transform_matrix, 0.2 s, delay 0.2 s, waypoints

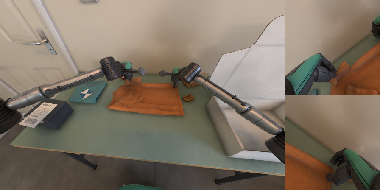R 681 -114 39, 25 -1 -97, 97 1 25, 35, tips 15 22 124, 21 72 125, 4 72 125, -13 72 122, -28 74 109. L 628 137 95, 32 0 -95, -95 2 -32, 0, tips 14 -42 125, 20 -53 126, 2 -49 125, -12 -47 122, -28 -49 109. Base. Head 7 33. Camera 178 10 425, 70 10 -71, 11 -99 -2
right matrix: -0.006 0.968 0.251 0.681 1.000 0.008 -0.007 -0.114 -0.009 0.251 -0.968 0.039; gripper: 0.035; thumb: 0.015 0.022 0.124; index: 0.021 0.072 0.125; middle: 0.004 0.072 0.125; ring: -0.013 0.072 0.122; little: -0.028 0.074 0.109
left matrix: -0.019 -0.946 0.324 0.628 -1.000 0.020 -0.003 0.137 -0.004 -0.324 -0.946 0.095; gripper: 0.000; thumb: 0.014 -0.042 0.125; index: 0.020 -0.053 0.126; middle: 0.002 -0.049 0.125; ring: -0.012 -0.047 0.122; little: -0.028 -0.049 0.109
base: 0.000 0.000 0.000
head: 0.114 0.580

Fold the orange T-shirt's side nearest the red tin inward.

left matrix: 0.063 -0.929 0.363 0.607 -0.998 -0.068 -0.001 0.137 0.025 -0.363 -0.932 0.095; thumb: 0.020 -0.078 0.105; index: 0.019 -0.031 0.116; middle: 0.005 -0.040 0.120
